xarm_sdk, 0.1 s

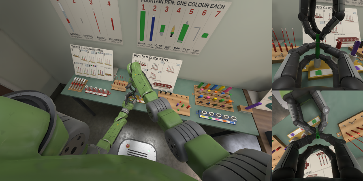R 543 126 100, 0 0 -100, 48 88 0, 3, tips 18 -9 146, 18 10 146, -18 5 145, -18 -4 145. L 516 136 54, 99 -15 -2, -15 -99 0, 7, tips 18 11 145, 18 -12 145, -18 -12 146, -18 11 145. Base. Camera 98 16 838, 51 11 -85, 22 -98 0
right.set_servo_cartesian([542.8, 125.9, 99.8, 180.0, 0.1, 151.5])
right.set_gripper_position(22)
right.move_thumb(17.8, -8.9, 145.6)
right.move_index(18.4, 10.4, 145.9)
right.move_middle(-18.4, 5.4, 145.3)
right.move_ring(-18.4, -3.5, 145.0)
left.set_servo_cartesian([516.2, 136.4, 54.5, 172.5, -88.8, -1.1])
left.set_gripper_position(45)
left.move_thumb(18.5, 10.9, 144.7)
left.move_index(18.4, -11.8, 145.5)
left.move_middle(-18.4, -11.9, 145.6)
left.move_ring(-18.4, 11.2, 145.1)
base.move(0.0, 0.0, 0.0)

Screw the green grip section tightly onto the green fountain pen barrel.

right.set_servo_cartesian([539.7, 121.9, 100.0, 180.1, 0.1, 135.0])
right.set_gripper_position(0)
right.move_thumb(18.3, 23.2, 123.6)
right.move_index(18.4, -34.8, 110.3)
right.move_middle(-18.4, -36.6, 109.4)
right.move_ring(-18.4, 38.4, 109.1)
left.set_servo_cartesian([518.0, 136.6, 54.1, 175.4, -88.8, -3.9])
left.set_gripper_position(0)
left.move_thumb(18.5, 9.1, 144.1)
left.move_index(18.4, -6.9, 143.5)
left.move_middle(-18.4, -6.3, 142.9)
left.move_ring(-18.4, 6.1, 143.2)
base.move(0.0, 0.1, 0.0)
